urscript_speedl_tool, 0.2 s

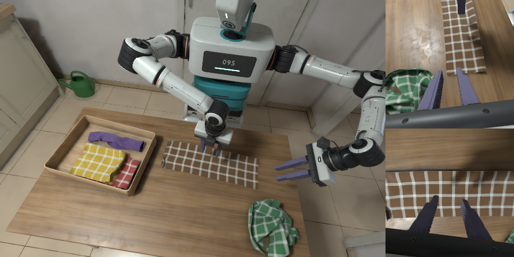R 114 704 405, 5 100 5, 94 -3 -35, 50. L 354 648 291, -53 84 12, 17 -3 98, 29. Base. Camera 800, 5 80 59, 100 -6 0

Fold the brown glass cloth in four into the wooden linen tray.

speedl(in_tool([0.023, 0.070, 0.003, 0.11, -0.18, -0.50]), a=5) # right
rq_move(154) # right
speedl(in_tool([0.008, 0.009, -0.030, 0.11, 0.11, 0.07]), a=5) # left
rq_move(192) # left
set_base([0.000, 0.000, 0.00])
